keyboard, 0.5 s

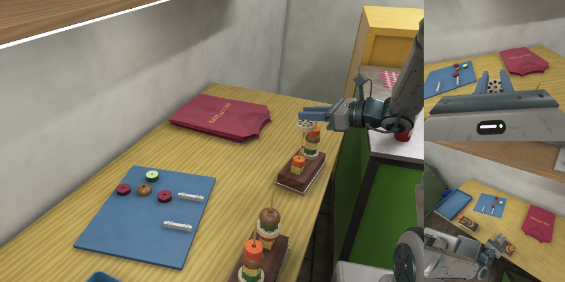R 255 421 818, -80 26 54, 57 1 82, 26. Base. Camera 657, 0 53 85, 100 0 0

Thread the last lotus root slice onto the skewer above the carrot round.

> a3 f45 i6 j8
